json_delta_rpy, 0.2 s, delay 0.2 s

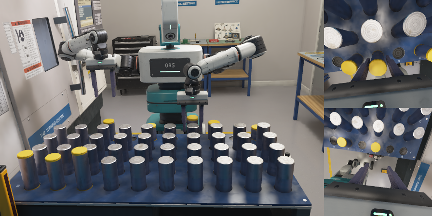R 345 -290 193, 0 0 -100, 0 -100 0, 70. L 415 106 49, 0 0 -100, 0 -100 0, 59. Camera 1624 85 579, -94 -9 -34, -8 100 -4

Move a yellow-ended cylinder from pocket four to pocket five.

{"left": {"position": {"x": 0.5, "y": -0.3, "z": 10.5}, "grip": 0.28}}
